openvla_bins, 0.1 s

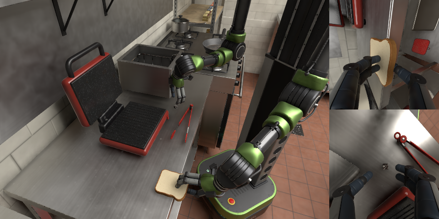R 62 -60 1112, -1 78 62, 42 57 -71, 50, tips 0 -34 145, 12 33 146, -12 33 146. L 64 280 761, -82 23 53, 48 78 40, 16, tips 0 17 145, 12 -16 147, -12 -16 147. Camera 703, 1 -78 -62

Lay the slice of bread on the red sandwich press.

128 128 128 128 128 128 104 128 128 128 128 128 128 128 128 128 128 128 128 128 128 128 28 128 128 128 128 128 128 128 128 128
